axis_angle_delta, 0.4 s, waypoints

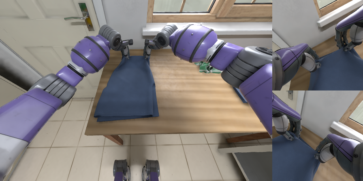R 708 -64 855, 5 18 -98, 98 17 8, 1, tips 16 44 122, 20 61 126, 3 60 125, -13 56 122. L 703 55 855, 7 -18 -98, -100 3 -8, 0, tips 18 -45 121, 22 -62 126, 3 -59 125, -12 -55 122. Base. Head 0 54. Camera 182 0 1214, 58 0 -81, 0 -100 0

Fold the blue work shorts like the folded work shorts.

right position: -0.4 -0.1 1.6; rotation: -0.31 0.94 0.14 0.1; gripper: 0.0; thumb: 0.2 2.1 -1.0; index: 0.0 -1.9 -0.7; middle: 0.1 -0.7 -0.3; ring: 0.0 -0.2 0.0
left position: -0.3 0.0 1.6; gripper: 0.0; thumb: 0.1 -2.1 -1.0; index: -0.2 2.0 -0.7; middle: 0.1 0.8 -0.3; ring: 0.0 0.1 0.0
base: 0.0 0.0 0.0
